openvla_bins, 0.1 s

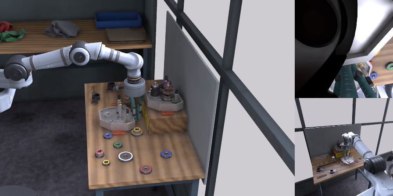R -55 93 1845, 3 86 50, 67 36 -65, 13. Base. Camera 1020, 2 -87 -49

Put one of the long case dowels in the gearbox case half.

128 128 128 128 128 128 13 128 128 128
